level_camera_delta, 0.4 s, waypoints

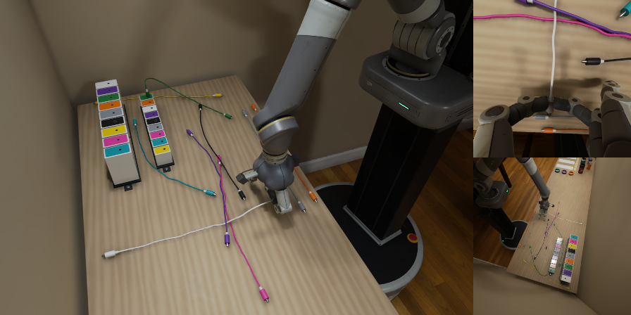R 101 771 615, 6 100 2, -33 0 94, 5, tips 0 -18 156, 30 102 174, 0 10 159, -30 98 175. Base. Camera 813, 0 70 71, 100 0 0

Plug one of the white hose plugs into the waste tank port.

R491424524500503502495t500520487i500506496m500469476r500497502 B500500500
